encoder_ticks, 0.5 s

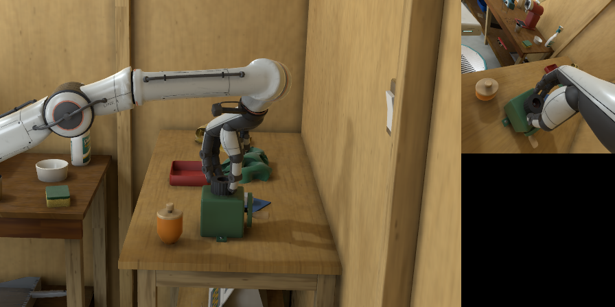R joints 7 56 29 -20 140 -165, 715 25 128, 1 0 -100, -34 94 0, 58, tips 22 27 177, 35 106 178, 8 106 178, -14 60 80, -31 60 73. Torso joints 369. Camera 398 -1623 726, 19 93 -30, 98 -19 3
2132,2689,2384,1821,3646,176,58,22,27,177,35,106,178,8,106,178,-14,60,80,-31,60,73,369

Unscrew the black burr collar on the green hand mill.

2144,2596,2545,1967,3443,366,65,21,23,177,34,109,178,9,109,178,-14,58,92,-30,57,81,369
